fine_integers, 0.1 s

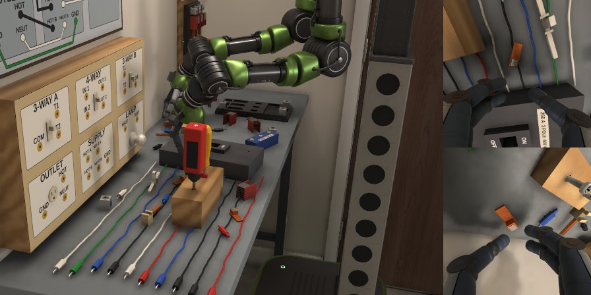R 560 48 893, 26 45 -86, -59 78 23, 21, tips 0 -19 146, 12 19 147, -12 19 146. L 371 403 920, 0 -2 -100, 94 -35 1, 31, tips 0 25 145, 12 -23 147, -12 -23 146. Base. Camera -35 1703 1492, 22 -90 -38, -97 -25 4
56005,4799,89304,-7851,25862,5143,2091,0,-1925,14577,1151,1879,14692,-1151,1873,14609,37135,40290,92003,25696,17811,-133,3088,0,2488,14516,1152,-2324,14653,-1151,-2296,14624,0,0,0

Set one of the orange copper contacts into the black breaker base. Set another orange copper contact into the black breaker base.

56011,4803,89303,-7851,25863,5145,2080,0,-1917,14580,1151,1867,14697,-1151,1885,14604,37466,43018,89413,23338,21375,-443,3071,0,2409,14508,1151,-2334,14647,-1152,-2307,14618,-11,-8,0
